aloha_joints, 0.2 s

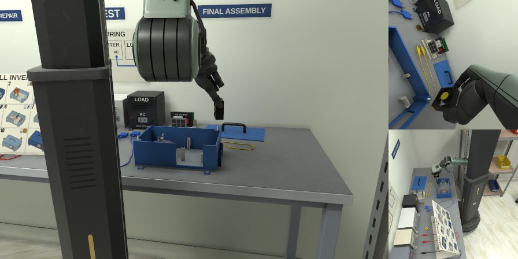R joints -72 -26 128 -24 -63 -12, 262 275 182, 49 -14 -86, 23 97 -3, 35, tips 19 19 148, 19 93 150, 8 54 75, -14 52 67. Torso joints 830. Base. Camera -46 -611 381, 24 92 -30, 97 -25 0
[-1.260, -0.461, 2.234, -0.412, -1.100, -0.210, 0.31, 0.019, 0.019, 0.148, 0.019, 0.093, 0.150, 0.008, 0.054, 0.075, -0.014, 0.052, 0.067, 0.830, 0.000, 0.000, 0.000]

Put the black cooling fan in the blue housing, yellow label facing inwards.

[-1.423, -0.517, 2.241, -0.574, -1.187, 0.072, 0.18, 0.020, 0.045, 0.144, 0.023, 0.068, 0.145, 0.008, 0.053, 0.076, -0.014, 0.052, 0.067, 0.830, 0.000, 0.000, 0.000]
